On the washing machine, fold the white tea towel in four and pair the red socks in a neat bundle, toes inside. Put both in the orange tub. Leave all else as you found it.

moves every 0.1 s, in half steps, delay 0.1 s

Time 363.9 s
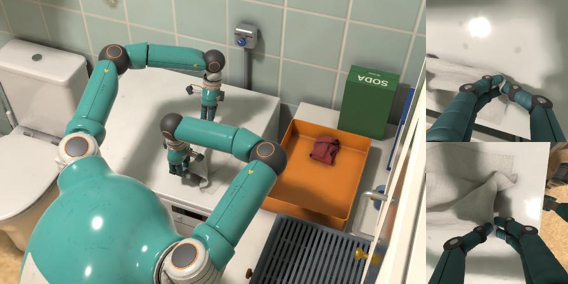C547 R470825525505598518458519411000t500486644i512501645m488503644e531759474 L489825574491598484528518594000t500515643i512503645m488503644e423756572

R463518511504496500500 L465518517498504500500
R476510506 L481510511
L494506506500502500500
L500502502
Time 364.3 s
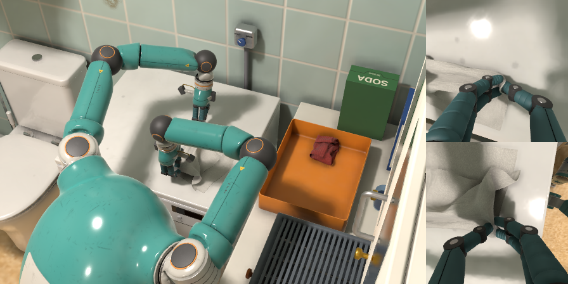C547 R465828527505598521460521411000t500486644i512501645m488503644e525759478 L483828576490598482530520593000t500515643i512503645m488503644e417757573

R496502498
Lt500476488i500520488m500516490
Rt500516492i500493495m500494496 Lt500487494i500506495m500503497
Rt500493500i500518501m500518502 Lt500508501i500479502m500478503
Rt500476502i500535502m500529503 Lt500524502i500467502m500466503
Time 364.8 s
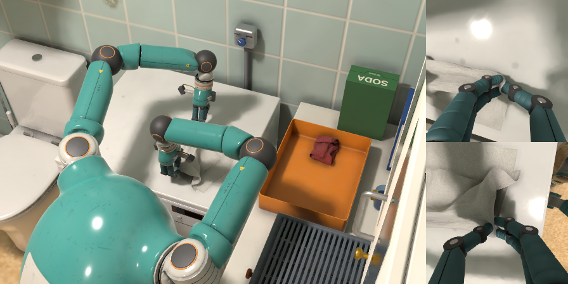C547 R464828527505598521460521411000t500486644i512503645m488504644e525759478 L483828576490598482531521593000t500515643i512501645m488501644e417757573

R498502500500500500500t500471502i500535502m500530503 Lt500528503i500460502m500461502
R498502500t500480501i500524500m500524500 Lt500519501i500472500
Rm500513499 L500502500t500507500i500486499m500487499
Lm500496500
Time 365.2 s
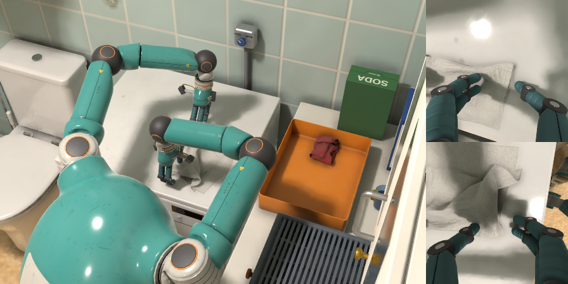C547 R464828527505598521460521411059t500460646i512537647m488536647e525759478 L483828576490598482531520593061t500541645i512462647m488462647e417757573

R500496500i500501500m500502500 L500498500i500499500
R498478496 L502478504
R497458492 L504458506
R507446487496498500500 L502448498502502498500
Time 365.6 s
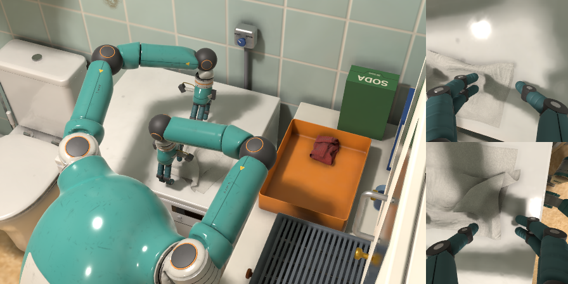C547 R464825527505598521460521411063t500459646i512539647m488540647e525758478 L484825577490598482531520593064t500541645i512460647m488460647e417757573

R523446484492498503500 L497450486506502496500
R551452482488496505500 L492460469512504493500e468470494
R573460483482496507500 L486470451515508489500e459466493
R585474488482496507500 L482482439515508491500e460476495
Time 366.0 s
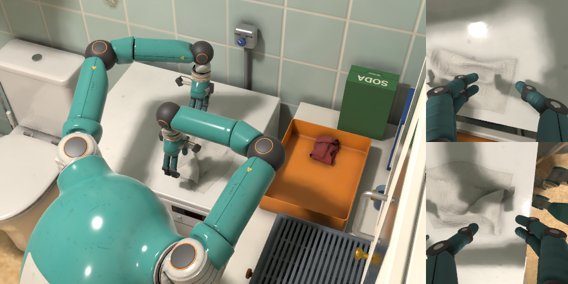C547 R473813523501599512462512408063t500459646i512539647m488540647e533753471 L483815571495599490535511593064t500541645i512460647m488460647e411750572

R590488496484498505500 L479494433514504493500e468486496
R590500504488498505500 L479502433510502495500
R587508508490500503500 L479508435508500495500
R573508507494500500500 L482508447
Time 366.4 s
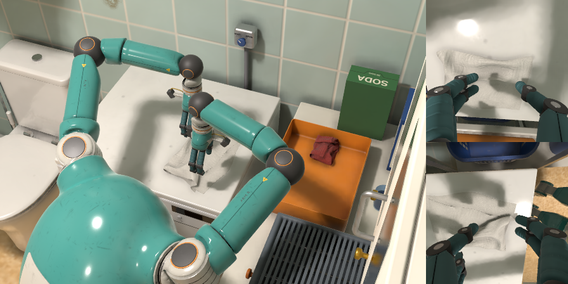C547 R492812522497600503463502407063t500459646i512539647m488540647e542757464 L478815557499600499537501593064t500541645i512460647m488460647e405747571

R552506504496500500500 L487506461504500498500
R528504502 L493504480
L498500494
hold
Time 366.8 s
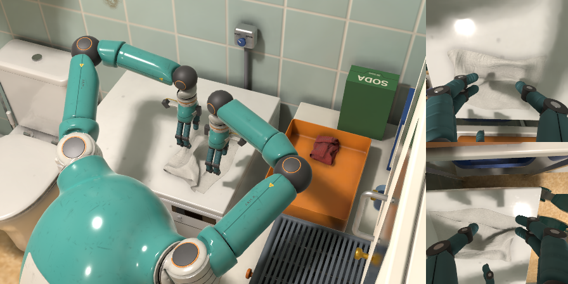C547 R500813523497600501463500407063t500459646i512539647m488540647e545758461 L476815552501600501537499593064t500541645i512460647m488460647e405747571

L500500500
hold
hold
R488500503500514500500t500508500i500492500m500492500e492488505 L503502508500514502500t500492500i500508500m500508500
R476500506500530500500t500504500i500497500m500497500 L503502516500530502500t500496500i500503500m500503500
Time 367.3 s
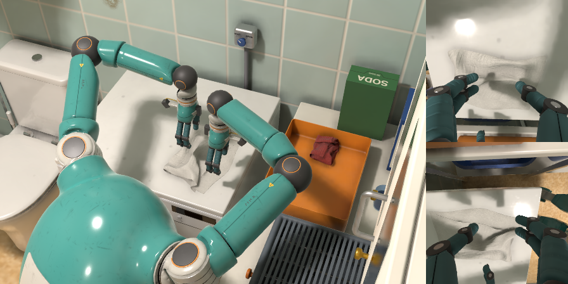C547 R499813523497600501462500407063t500459646i512539647m488539647e544757462 L477816552500600500538499592063t500541645i512460647m488460647e405747571

R465500509498544498500t500514498i500489499m500489499 L504502524500544500500t500486498i500511498m500511498
R457504511498554498500t500505500i500495500m500495500 L506502530500554500500t500495500i500505500m500505500
R453502511500558498500t500504500i500495500m500495500 L506502530500558500500t500496500i500505500m500505500
R453502511500560498500t500508499i500493499m500494499 L508502528500560500500t500494500i500505500m500505500
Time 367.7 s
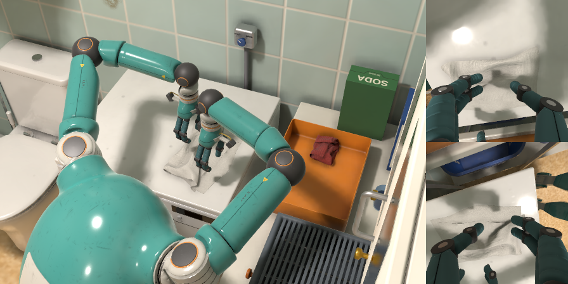C547 R491813525498600501433500426044t500470645i512530646m488530646e538755467 L478816557500600500567500574044t500530645i512469646m488469646e405749571

R455502509498560500500t500519495i500486497m500486497e466484524 L506502526500560500500t500482495i500513497m500514497
R457502509498560500500t500499500i500501500m500500501e464484523 L506502524500560500500t500497500i500503500m500503500
R457504511500560498500t500492502i500505501m500504501e465486521 L504504524500560500500t500507502i500497501m500496501
R455508513500558498500e462492525 L506506524500558500500e504504500
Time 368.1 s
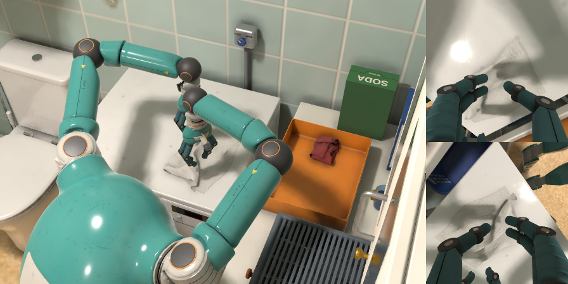C547 R483814527499600500410499457024t500481643i512522645m488522645e533753471 L479816562500600500590500543025t500519643i512477645m488478645e405750572

R447512514500560500500e460496525 L506506528500560500500t500506501i500496501
R443514516500560500500e454498527 L506506532500560500500
R441520518500560500500e450500528 L504514534500560500500
R445522518500558500500e454502523 L504516534500558500500
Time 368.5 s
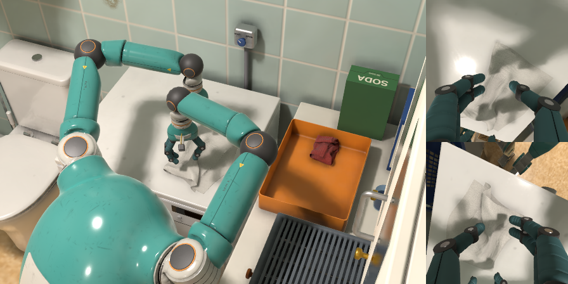C547 R472816530500600500400500500041t500470646i512529646m488528646e523752477 L480818568500600500600500500041t500530645i512472647m488471647e406751572

R457516513500548500500e461498517 L504510526500548500500
R469512510500534500500e471500512 L503506516502536500500
R482506505502518502500 L503504508502520500500
hold
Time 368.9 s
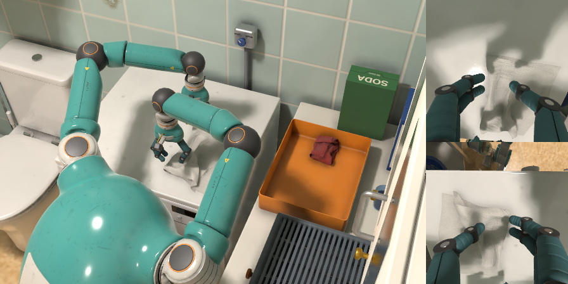C547 R462820533500600499406501534041t500470646i512529646m488528646e514752481 L481820573499600500594501465042t500530645i512471647m488471647e407753573

hold
R502500500500500500500
R502502502 L498502500
R503520508 L498520502
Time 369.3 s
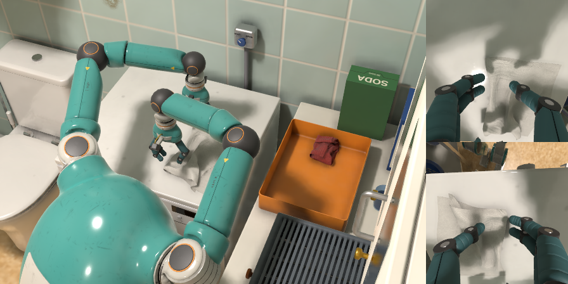C547 R461820533500600500407500537041t500470646i512529646m488528646e514752481 L481821574499600500593501462042t500530645i512471647m488471647e407753573

R505538514 L498540504500498498500
R505542516 L500546504
R505536512 L500540504
R502532506500500498500 L500534500
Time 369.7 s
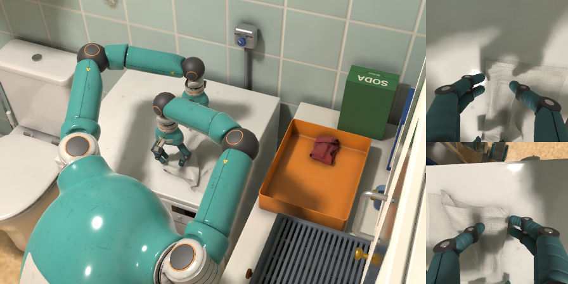C547 R462826536500600500407500537041t500470646i512529646m488528646e514756482 L480827575500600500593500463042t500530645i512471647m488471647e407756574

R502526502 L500528500
R500516500500500500500 L500516500
hold
hold
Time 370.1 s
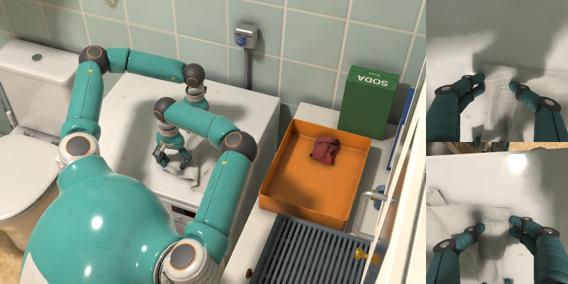C547 R463831536501600500407501537041t500470645i512529646m488529646e513759483 L481832575500600500593500463041t500530645i512471647m488471647e407758574

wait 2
Lt500501501
Rt500504500i500495500m500496500 Lt500496501i500505500m500505500
R500508500 L500506502
Rt500504500m500496500 L498508502t500495500i500505500m500505500
R498508500t500504500i500495500m500496500 Lt500494500i500505500m500505500
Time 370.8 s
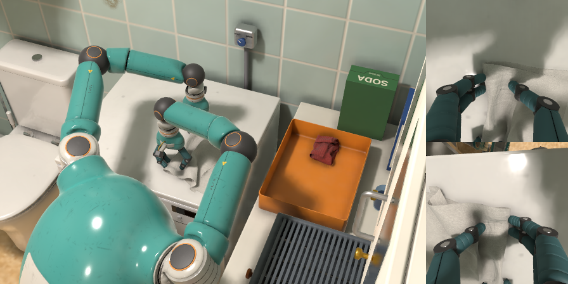C547 R463831536501600500407501537036t500472645i512525646m488526646e513759483 L481832575501600500593499463035t500527646i512475647m488475647e407758574

Rt500504500m500496500 Lt500494500i500505500m500505500
Rt500504500i500495500m500496500 Li500505500m500505500
Rt500499500i500495500m500495500 Lt500495500i500505500m500505500
Ri500495500m500495500 Lt500494500i500505500m500505500
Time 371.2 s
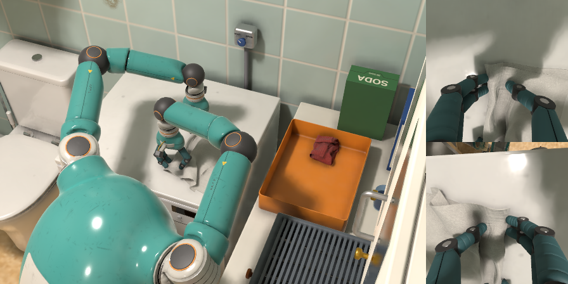C547 R463831536501600500407501537031t500474645i512522647m488522647e513759483 L481832575501600500593499463025t500523646i512480647m488480647e407758574

Ri500495500m500495500 Lt500499500i500505500m500505500
Ri500495500m500495500 Li500505500m500506500
Rt500499501i500495500m500495500 Li500505500m500506500
Ri500495500m500495500 Li500505500m500506500
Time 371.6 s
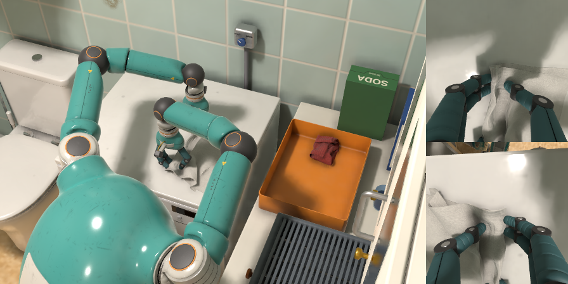C547 R463831536501600500407501537028t500472645i512518647m488517647e513759483 L481832575501600500593499463018t500521645i512486647m488485647e407758574

Ri500495500m500495500 L498510500i500505500m500506499
Ri500494500m500495500 Li500506500m500507499
Ri500494500m500494500 Li500506500
Ri500494500m500494500 Li500506500m500506500
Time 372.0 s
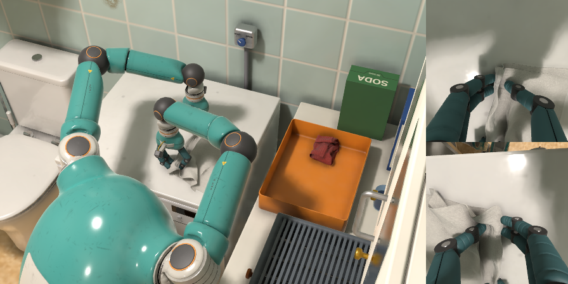C547 R463831536501600500407501537023t500473645i512513647m488512647e513759483 L481832575501600500593499463014t500521645i512491647m488489647e407758574

Ri500494500m500494500 Li500506499m500506499
Ri500494499m500494499 Li500506499m500506499
Rt500499500i500494499m500494499 Lm500506499
Ri500494499m500494499 Lt500499499i500501499m500502499
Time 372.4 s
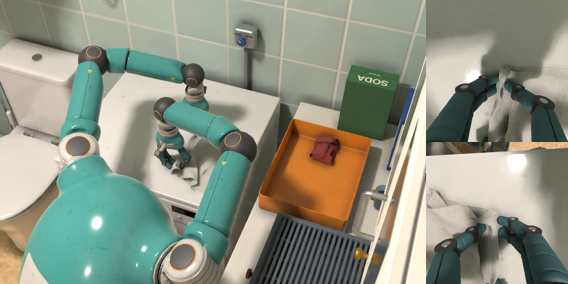C547 R463831536501600500407501537017t500472645i512507647m488506647e513759483 L481832575501600500593499463009t500521645i512497647m488494647e407758574

Ri500495500m500495500 Lt500486495i500510495m500510495
Rt500506499i500496498m500496498 Lt500475489i500519489m500519489
Rt500519494i500488493m500488493 Lt500469484i500523486m500523486
Rt500530488i500480488m500480488 Lt500473486i500520488m500521488
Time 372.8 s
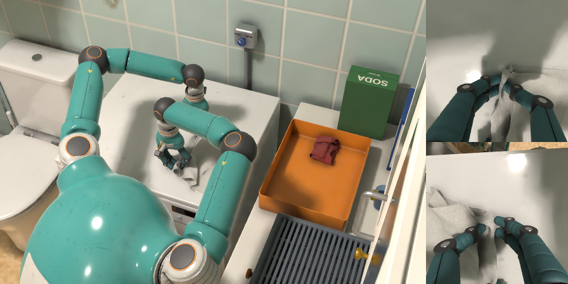C547 R463831536501600500407501537012t500472645i512502646m488501647e513759483 L481833575501600500593499463001t500517644i512500645m488498645e407758574

Rt500528487i500480488m500481488
Rt500525489m500482490
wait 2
Rm500481489
Ri500481489
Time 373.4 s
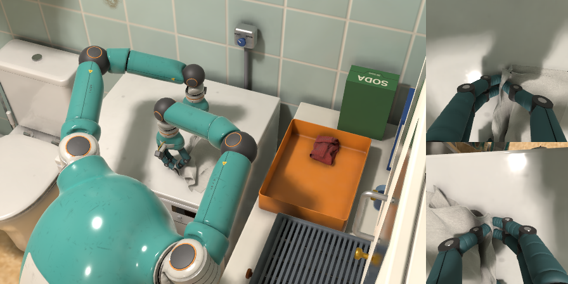C547 R463832536501600500407501537000t500481643i512498644m488497644e513760483 L481833575501600500593499463000t500516643i512500645m488498645e407758574

R500502500t500525488 L500502500
R504488498 L504486500
R510470495 L508466497
R514456495e513470489 L514450495
R518450493e513466485 L518444493e506490498
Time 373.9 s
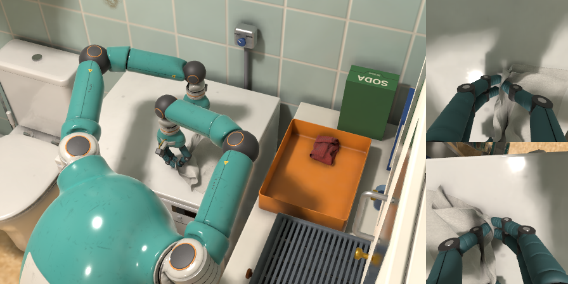C547 R464828536500600500407500537000t500481643i512497644m488497645e514758483 L482828574500600500593500463000t500516643i512500645m488499645e408757574

R523444490e519466483 L523442490e522476492
R533442488e527468478 L533440488
R541438483 L541434483
R541438481 L541438481
